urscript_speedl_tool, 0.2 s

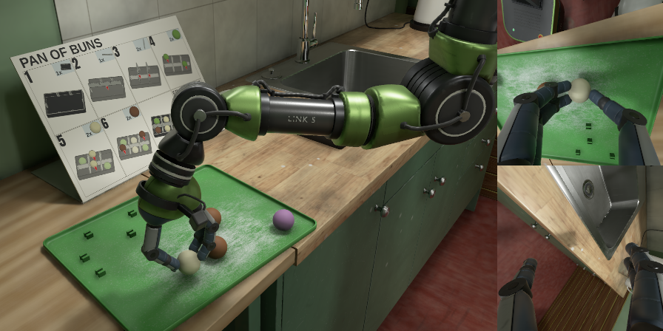R 605 412 1251, -17 77 62, -20 -64 74, 126, tips 0 -75 146, 12 74 147, -12 74 147. L -100 493 578, 12 99 8, -82 14 -56, 24, tips 0 21 145, 12 -21 146, -12 -19 147. Base. Camera 540, 0 50 87, 100 1 0

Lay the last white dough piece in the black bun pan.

speedl(in_tool([0.002, 0.000, -0.001, 0.00, 0.00, 0.00]), a=5) # right
rq_move(0) # right
set_thumb([0.000, 0.000, 0.000]) # right
set_index([0.000, 0.000, 0.000]) # right
set_middle([0.000, 0.000, 0.000]) # right
speedl(in_tool([-0.050, -0.140, -0.098, 0.00, 0.02, 0.13]), a=5) # left
rq_move(237) # left
set_thumb([0.000, 0.000, 0.000]) # left
set_index([0.000, 0.006, 0.000]) # left
set_middle([0.000, 0.000, 0.000]) # left
set_base([0.000, 0.000, 0.00])
